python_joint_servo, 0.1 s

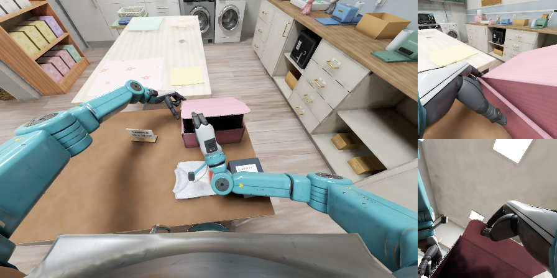R joints 43 20 -88 103 -90 -70 110, 463 46 1032, 92 38 -7, 7 1 100, 0, tips 15 45 123, 16 55 126, 7 45 63. L joints 74 25 -77 41 123 -43 -13, 653 129 897, -18 -62 -76, -96 28 0, 72, tips 15 12 123, 14 -107 123, 7 -43 74. Torso joints 319. Base. Head 0 54. Camera 136 -1 1364, 58 0 -81, 0 -100 0
right.servo_j([0.752, 0.342, -1.528, 1.803, -1.572, -1.218, 1.923])
right.gripper.move(0.000)
right.move_thumb(0.015, 0.045, 0.123)
right.move_index(0.016, 0.055, 0.126)
right.move_middle(0.007, 0.045, 0.063)
left.servo_j([1.284, 0.428, -1.353, 0.723, 2.146, -0.751, -0.225])
left.gripper.move(0.072)
left.move_thumb(0.015, 0.012, 0.123)
left.move_index(0.014, -0.107, 0.123)
left.move_middle(0.007, -0.043, 0.074)
torso.move(0.319)
base.move(0.000, 0.000, 0.000)
head.move(-0.001, 0.949)

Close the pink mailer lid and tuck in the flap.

right.servo_j([0.763, 0.331, -1.520, 1.759, -1.557, -1.206, 1.943])
right.move_thumb(0.020, 0.078, 0.104)
right.move_index(0.024, 0.018, 0.103)
left.servo_j([1.277, 0.431, -1.351, 0.738, 2.147, -0.752, -0.236])
left.gripper.move(0.057)
left.move_thumb(0.015, 0.011, 0.123)
left.move_index(0.018, -0.094, 0.128)
